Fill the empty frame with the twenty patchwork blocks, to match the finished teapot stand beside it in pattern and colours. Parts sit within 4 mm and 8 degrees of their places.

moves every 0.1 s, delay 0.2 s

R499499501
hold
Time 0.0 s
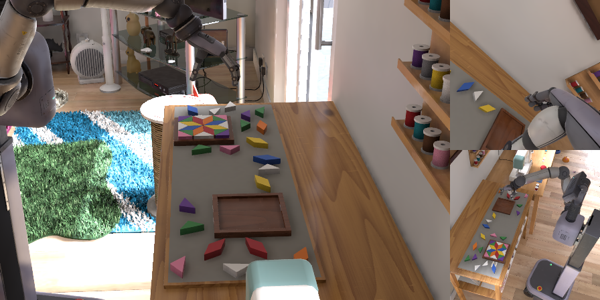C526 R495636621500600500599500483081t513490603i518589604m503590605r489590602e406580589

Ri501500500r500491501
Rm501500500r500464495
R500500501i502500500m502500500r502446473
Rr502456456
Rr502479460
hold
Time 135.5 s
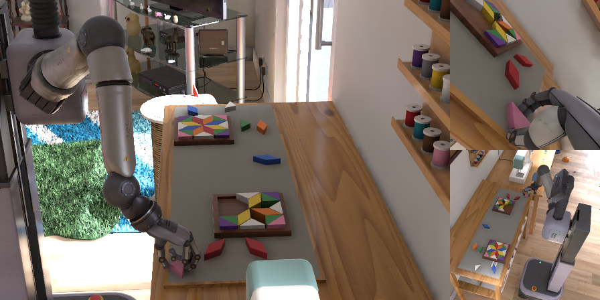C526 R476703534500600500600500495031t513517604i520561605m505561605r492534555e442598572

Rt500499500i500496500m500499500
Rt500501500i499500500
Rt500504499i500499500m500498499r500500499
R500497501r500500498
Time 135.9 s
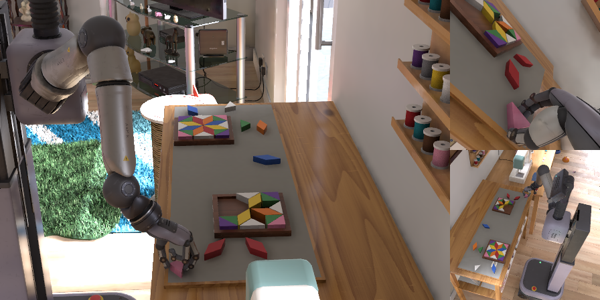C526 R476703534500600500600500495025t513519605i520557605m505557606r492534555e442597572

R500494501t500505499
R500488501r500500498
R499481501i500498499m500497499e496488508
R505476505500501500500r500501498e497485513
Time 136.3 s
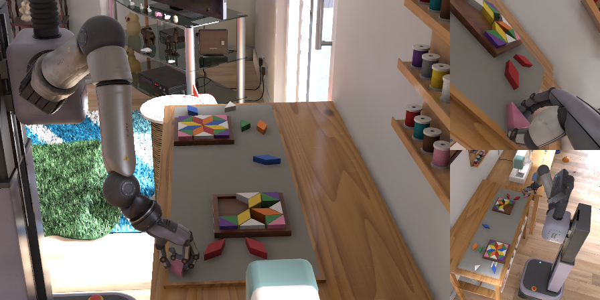C526 R477702534500600500600500495025t513519604i520557606m505557605r492534554e442597572

R514474513500503500500
R528477524500507500500
R542483535500510500500
R551489543500512500500
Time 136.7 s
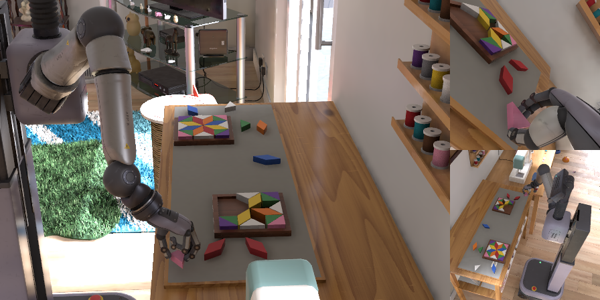C526 R478696535501600500600499494025t513519604i520557605m505556605r492535552e441593576

R553493548500514500500
R550495549500514500500
R545496550500515500500
R539497550500515500500
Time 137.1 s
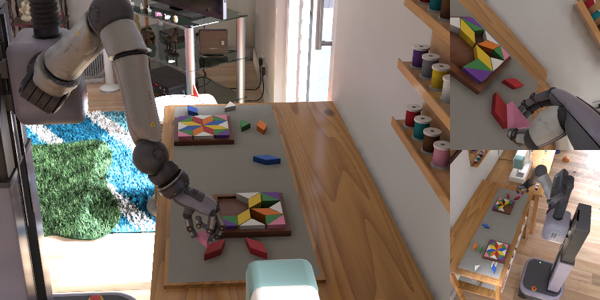C526 R492692546501600500598499482025t513519604i520557605m505556605r492535551e445589587

R532497549500515500500
R523499549500514500500
R516499549500514500500
R507501548500514500500
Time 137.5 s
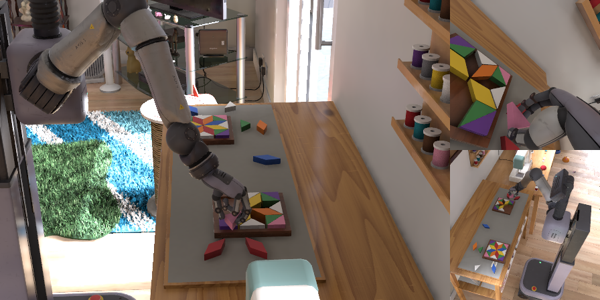C526 R505691561500600500594500467025t513519604i520557605m505556605r492535551e450589601

R500501548500514500500
R493502547500515500500
R487502545500514500500
R487502535500511500500
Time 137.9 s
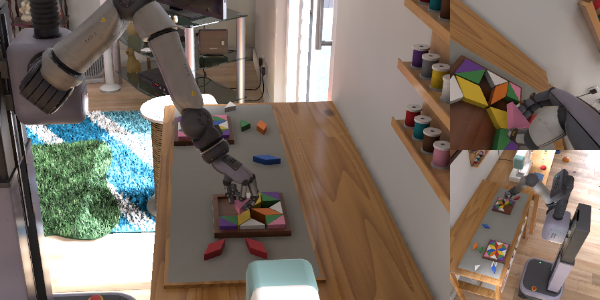C526 R509691576500600500588500453025t513519604i520557605m505556605r492535551e452590617

R491501521
hold
R498500503
hold
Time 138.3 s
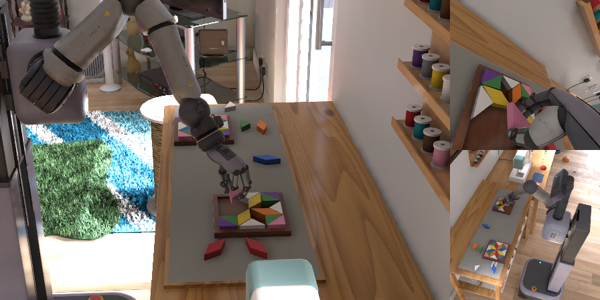C526 R505692588500600500581500442025t513519604i520557605m505556605r492535551e450591632

hold
hold
Re500498497
Re499496492
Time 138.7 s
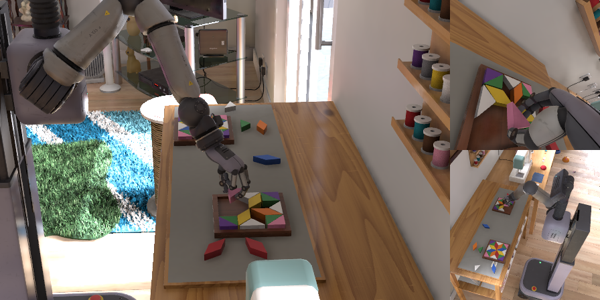C526 R505692589500600500581500441025t513519604i520557605m505556605r492535551e450591633

Re499494489
Re498494487
Re499494486
Re499494486
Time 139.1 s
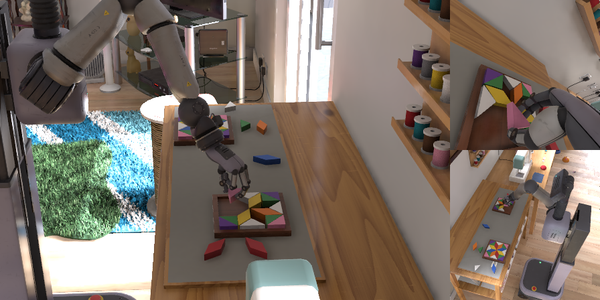C526 R505692589500600500581500441025t513519604i520557605m505556605r492535551e450590631

Rt500501500e499494487
Rt500500501i500499501m500498501r500499504e498495487
Rt500502501i500497501m500497501
Rt500503501m500496501
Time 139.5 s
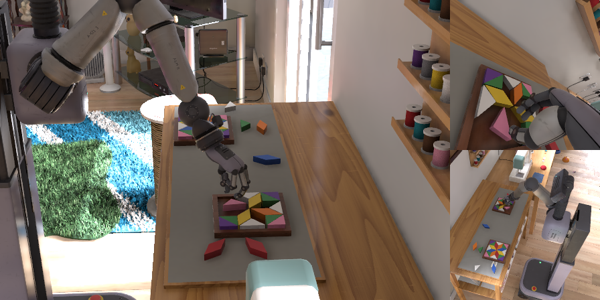C526 R505692589500600500581500441019t513523604i520555605m505554604r492535551e449588627

Rt500505500i500494500m500495500
Rt500505500i500494500m500495500
Rt500505500i500494500m500494500
Rt500505500i500494500m500495500
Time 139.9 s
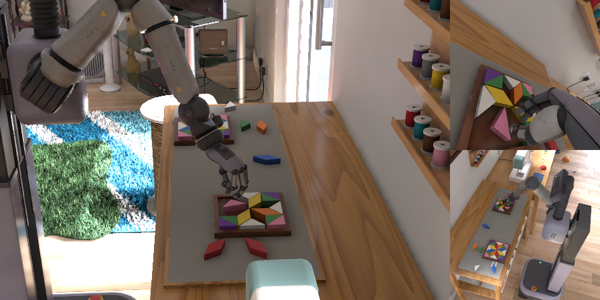C526 R505692589500600500581500441011t513526605i520551606m505549605r492534555e449588625

Rt499505500i500493500m500495500
Rt499505500
Rt500505500e499499496
Rt500503499i499497499m500498499e499497491
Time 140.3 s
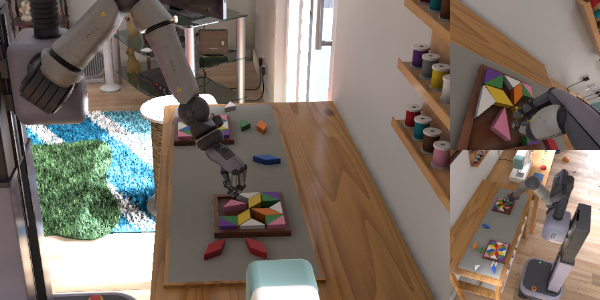C526 R505692589500600500581500441000t513532605i520544606m505543606r492534555e449588625

Rt500504498r500500499e499496487
Rr500500498e498495485
Rt501504499m500498499e498495482
Rr500500498e497495479
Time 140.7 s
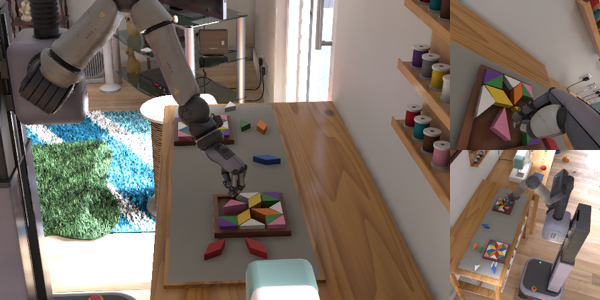C526 R505692589500600500581500441000t512534604i520541605m505542605r492534555e449587623

Rr500501498e497495474
Rt500504499e496495468
R499499501500501500500e495496464
R499500502500505500500t500497500i500505501m500505500r500500501e498499481
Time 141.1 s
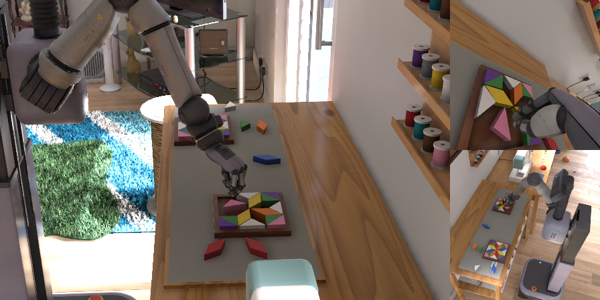C526 R505692589500600500581500441000t513534604i520542605m506542605r492534552e448586617

R499501503500511500500t500486501i502515502m500515501r500499502e502502505
R499501503499516500500t500479500i502524501m501522500r500499503e506505527
R499501505499520500500t500481500i500517500m499519500r500499503e506506528
R499501504500521500500i499512498m499512499e506506520
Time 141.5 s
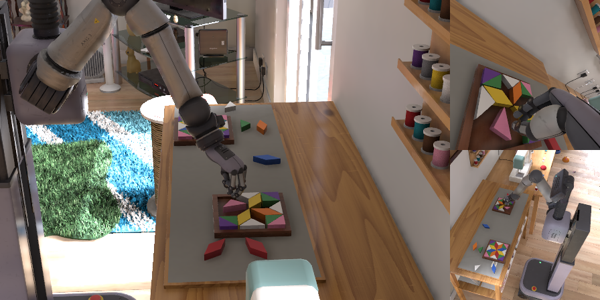C526 R505692589501600500577500436010t513528605i521550607m506550606r492534553e447585610

R499502504500522500500
R499502504500522500500
R499502504500523500500
R499502505500523500500
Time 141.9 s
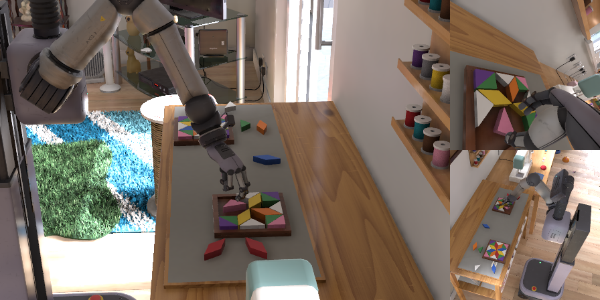C526 R505693590501600500561499421040t512513605i520565605m505566605r492533556e449587617

R499502504500522500500
R498502504500519500500
R499501504500515500500
R499500503500510500500
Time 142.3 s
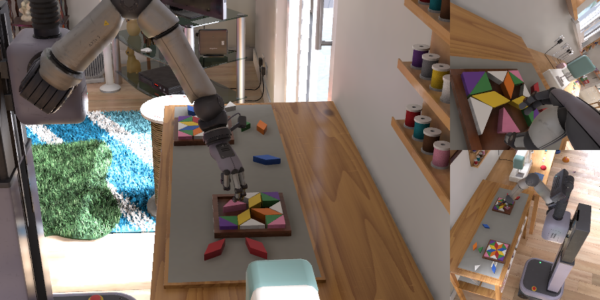C526 R505694591501600500540499408041t512513605i520566605m505566605r492533556e451588616

R499500502
hold
hold
hold
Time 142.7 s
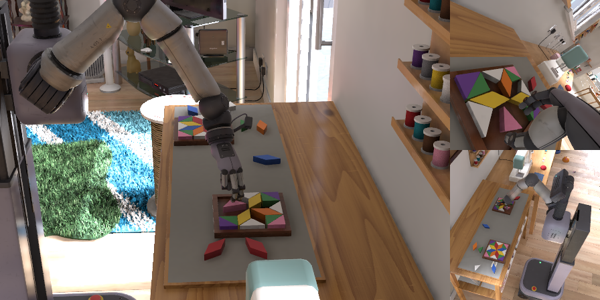C526 R505694592500600500530499404041t512513605i520566605m505566605r492533556e452590615

R499506500
R499513500500501500500
R499517500e510512507
R500517501e509512508
R500512501
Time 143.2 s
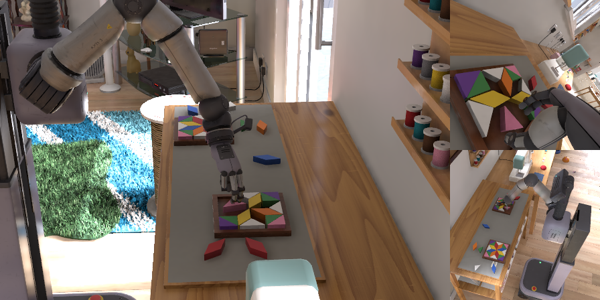C526 R505695591500600500529500404041t512513605i520566605m505566605r492533556e453591615

R499507501
R499503501
hold
hold
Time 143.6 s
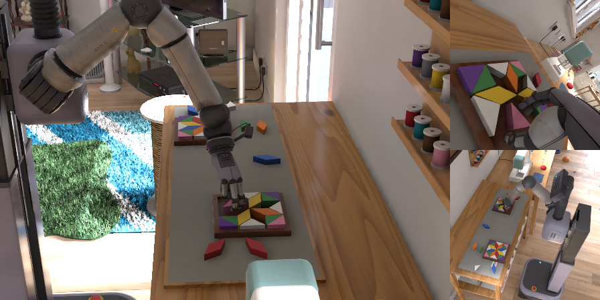C526 R505700591500600500528500404041t512513605i520566605m505566605r492533556e456594617

hold
Rt500506500i500496500m500496500
Rt500507500i500495500m500495500
hold
Rt500505500i500495500m500495500
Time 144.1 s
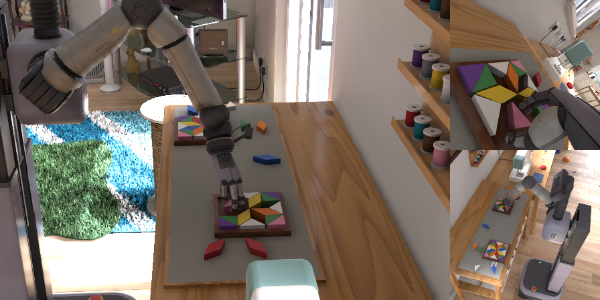C526 R505701592500600500528500404040t513513605i520565605m505566605r492533556e456594618

Rt500505500i500496500m500495500
Ri500496500
Rt500500499i500496500
Rt500504499i499499500r500500499
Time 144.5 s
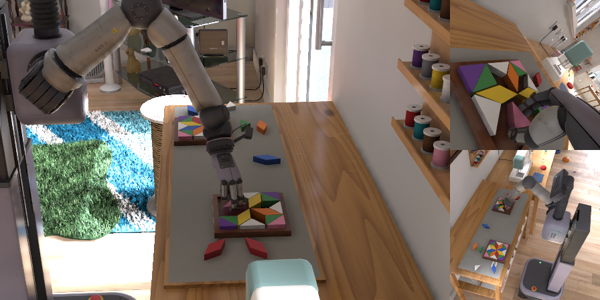C526 R505701592500600500528500404026t513520605i520559605m505559605r492533556e456594618

Rr500500498
R500496500t501506499
R499491500r500500498
R499484500
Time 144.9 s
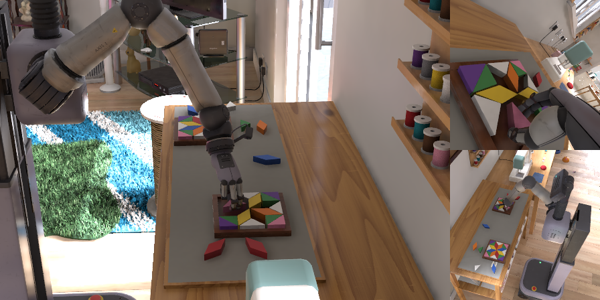C526 R505701592500600500528500404025t512521604i520558605m505558605r492534555e456594618

R499479501500499500500
R497480504500495500500t500503499i500498499r500501499
R495485506500489500500
R494491509500483500500
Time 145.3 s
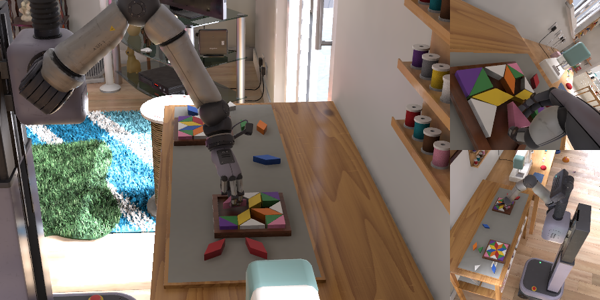C526 R505697591500600500529500404025t513521604i520559605m505559605r492534553e454592616

R493495510500480500500
R492497511500478500500e490492518
R492498511500478501500e491494522
R491499510500478501500e491495524
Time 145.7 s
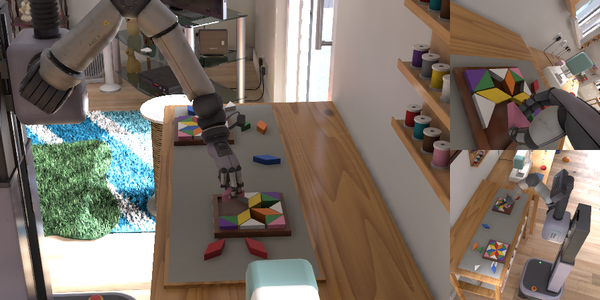C526 R503693593501600500542500409025t513521604i520559605m505559605r492534552e450588617

R491500510500478501500e493496515
R492504509500481501500e496497502
R493506508500484500500e499498490
R495506506501489500500e501499488
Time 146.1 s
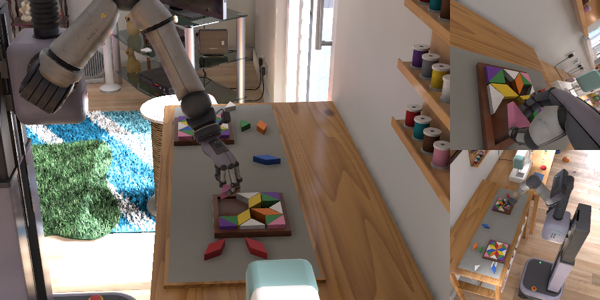C526 R501693596500600500562500422025t513521604i520559605m505559605r492534552e447586624

Rt499504500m500498499r500500499e501499492
hold
hold
hold
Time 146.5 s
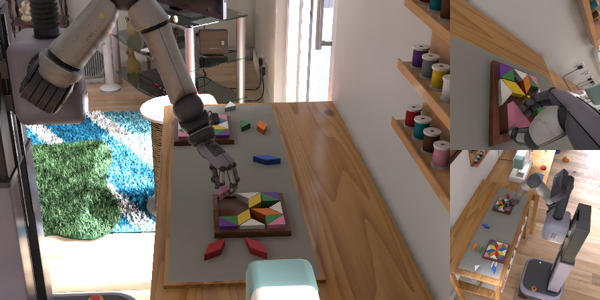C526 R499695598500600500573500432025t513521604i520559605m505559605r492534552e447585621

hold
R500502501
R500504502499500501500
R500508502
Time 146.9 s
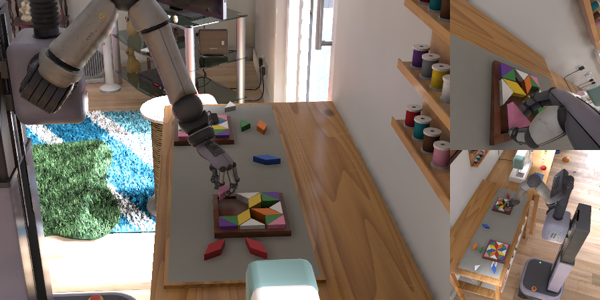C526 R499695598500600500573501432025t512521605i520559605m505559605r492534551e447585621

R500509501
R499510501
R499509501
R498507503
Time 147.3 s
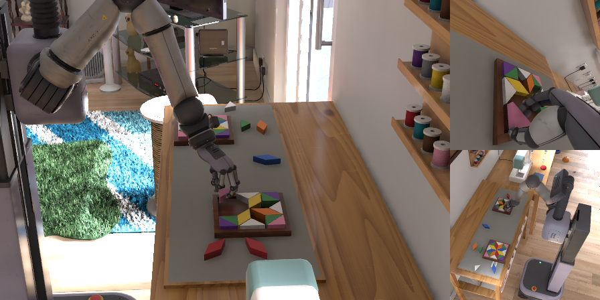C526 R499698599499600500574501432025t512521605i520559605m505559605r492534551e449587621

R497505504
R497503504
R497502503
hold
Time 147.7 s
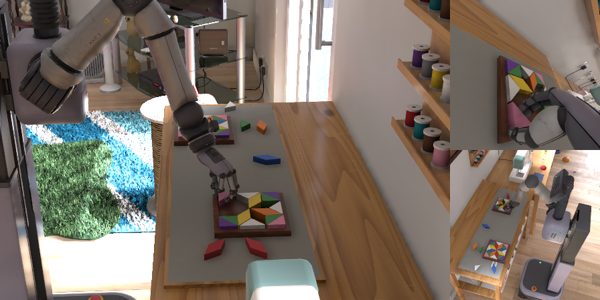C526 R499700599499600500573501432025t512521605i520559605m505559605r492534551e451588620

hold
hold
Rt500502499i500499500
Rt500501500m500499500
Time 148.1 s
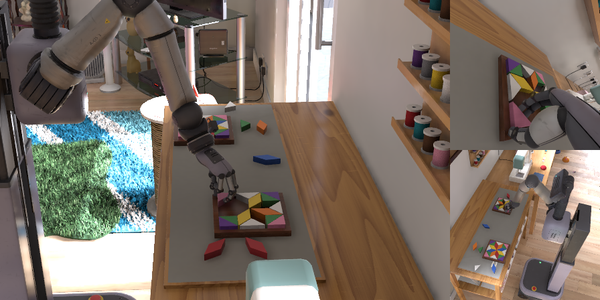C526 R498700600499600500573501432025t512522605i520559605m505559605r492534551e451588620

R500499501t500499500i500501500m500501500
Rt500498500i500502500m500502500
R500497501t500496500i500504500m500504500
R500494501t500495500i500504500m500504500
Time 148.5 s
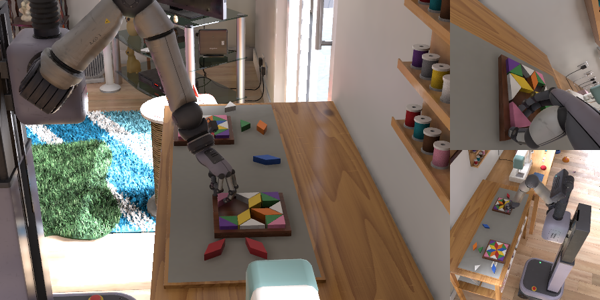C526 R498700600499600500573501432026t512521605i520560605m505560605r492534551e451588620

R499490501t500492500i500505500m500505500r500500502
R500486502499501500500i500503500r500499503
R505484510499503500500r500499503e490494518
R512483521499507500500r500500502e491496517
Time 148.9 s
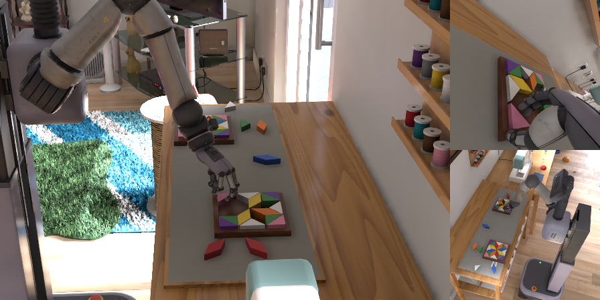C526 R498699600499600500573501432037t512515605i520565605m505565605r492534552e450588621

R520486536500512499500t501500500e498500509
R526490547500516500500r500500501e506506503
R529493555501519500500e513513503
R531495559501520501500i500501500
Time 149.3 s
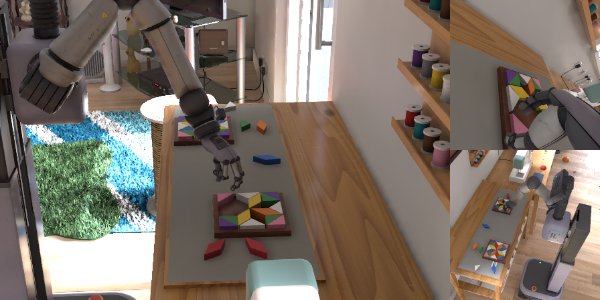C526 R503694606500600499568499427041t512512605i520566605m505566605r492534555e447586625

R531497561501520500500
R531499562501520500500
R531501562501520500500e525540516
R531502562501520500500e527548515
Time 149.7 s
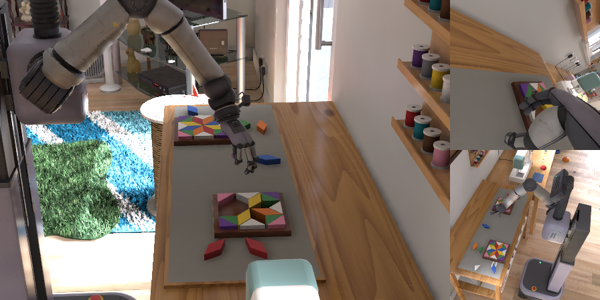C526 R513692624500600499551499414041t513512605i520566605m505566605r492534555e452591627

R530504559501520500500e527556514
R528505554500518499500e524562517
R523508543500515499500e517559518
R517509532500512499500e511552516
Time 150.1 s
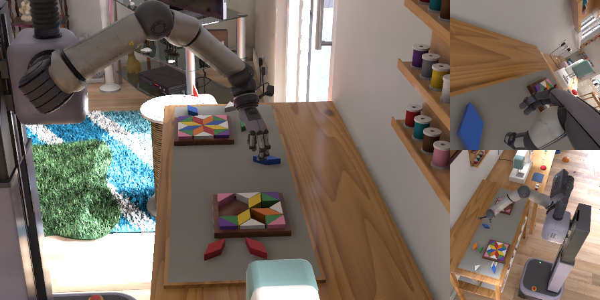C526 R523693643499600500532500405041t513512605i520566605m505566605r492534555e460605632

R510507519
hold
hold
R500500501
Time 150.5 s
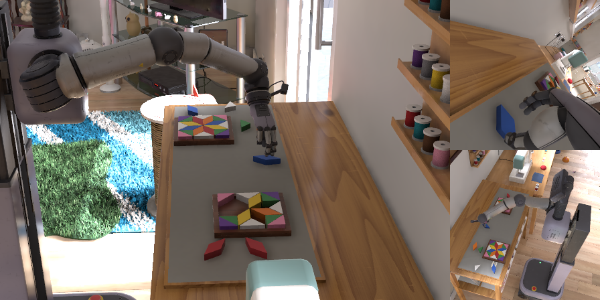C526 R528696653499600499520500402041t513512605i520566605m505566605r492534555e465622637

hold
hold
R499506500
R499512499
R499517499
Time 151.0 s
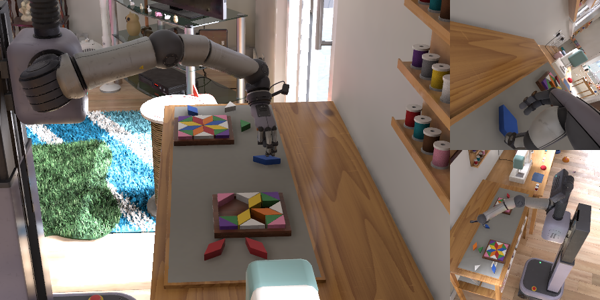C526 R528696653500600500519500402041t513512605i520566605m505566605r492534555e465624638

R500516500
R500512500
hold
R499503500
